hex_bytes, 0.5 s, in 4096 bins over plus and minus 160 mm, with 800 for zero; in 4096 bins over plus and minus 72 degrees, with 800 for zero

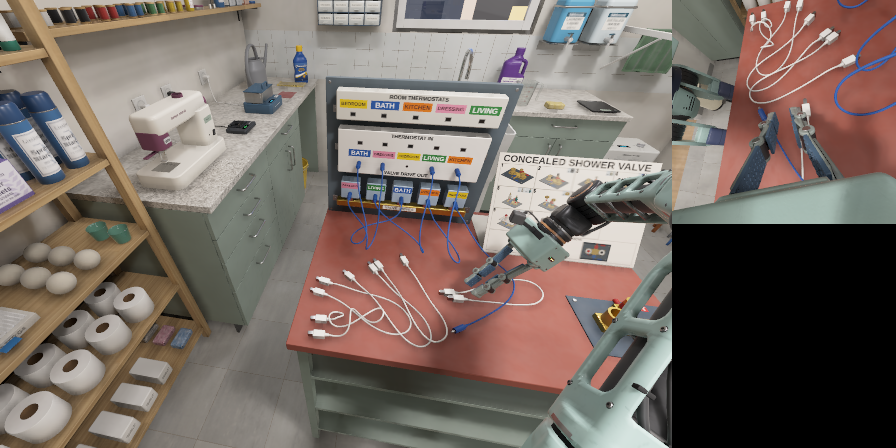R 339 546 427, -61 78 -10, -9 6 99, 23. Base. Camera 636, 0 64 77, 100 0 0

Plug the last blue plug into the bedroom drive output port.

7EB5B89DF8DA855688D5A800800800
